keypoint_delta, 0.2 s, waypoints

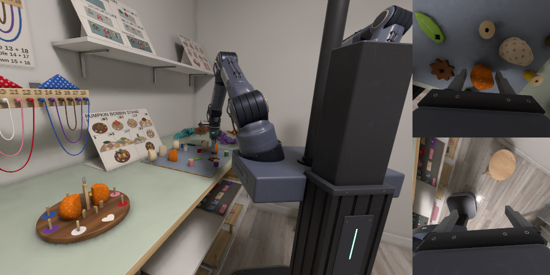R 674 6 1063, 0 100 0, 99 0 11, 110. L 55 330 1118, 0 100 0, 12 0 99, 67. Base. Camera 378, 1 23 97, 100 -3 0

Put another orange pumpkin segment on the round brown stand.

R500500500 L500501500494499460504499539 B500500500
